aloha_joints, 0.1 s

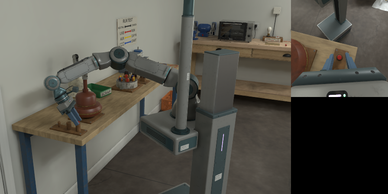R joints -45 66 47 60 -30 96 31, 276 517 64, -29 -41 -87, -81 59 -1, 38. Torso joints 472. Base. Camera -1016 1000 667, 78 -53 -33, -56 -83 2
[-0.778, 1.159, 0.822, 1.045, -0.520, 1.676, 0.544, 0.34, 0.472, 0.000, 0.000, 0.000]

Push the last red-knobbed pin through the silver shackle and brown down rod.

[-0.779, 1.159, 0.822, 1.043, -0.520, 1.678, 0.543, 0.24, 0.472, 0.000, 0.000, 0.000]
